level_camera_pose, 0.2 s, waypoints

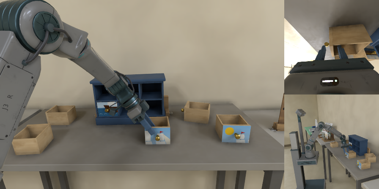R 19 346 641, 55 83 -5, 7 1 100, 39. Base. Camera 416, -2 30 95, 100 5 0
R505587410555583495507501600039 B500500500

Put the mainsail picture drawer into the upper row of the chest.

R507589410555583495507501600000
